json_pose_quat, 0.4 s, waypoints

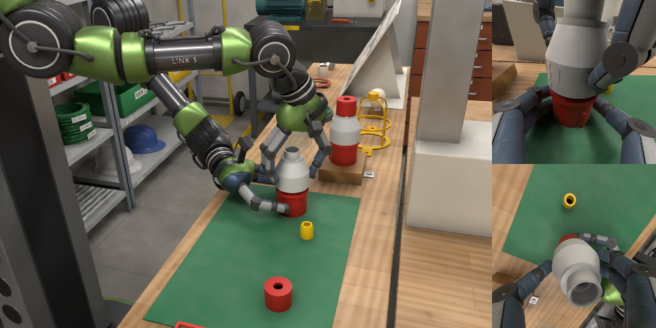R 568 45 81, -11 -9 -99, -77 -62 14, 58, tips 0 -37 144, 12 39 147, -12 38 147. L 561 42 24, 96 -7 -26, -8 -100 0, 49, tips 0 32 144, 12 -34 147, -12 -34 147. Camera 789 -666 492, -36 81 -46, 92 38 -5
{"right": {"position": [0.568, 0.045, 0.081], "rotation": [0.064, 0.898, -0.433, -0.032], "gripper": 0.058, "thumb": [0.000, -0.037, 0.144], "index": [0.012, 0.039, 0.147], "middle": [-0.012, 0.038, 0.147]}, "left": {"position": [0.561, 0.042, 0.024], "rotation": [0.023, 0.792, -0.030, 0.609], "gripper": 0.049, "thumb": [0.000, 0.032, 0.144], "index": [0.012, -0.034, 0.147], "middle": [-0.012, -0.034, 0.147]}}

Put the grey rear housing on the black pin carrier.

{"right": {"position": [0.567, 0.045, 0.080], "rotation": [0.073, 0.995, -0.069, -0.008], "gripper": 0.074, "thumb": [0.000, -0.046, 0.145], "index": [0.012, 0.045, 0.147], "middle": [-0.012, 0.045, 0.147]}, "left": {"position": [0.561, 0.042, 0.023], "rotation": [0.036, 0.792, -0.048, 0.608], "gripper": 0.034, "thumb": [0.000, 0.009, 0.138], "index": [0.012, -0.014, 0.142], "middle": [-0.012, -0.013, 0.142]}}
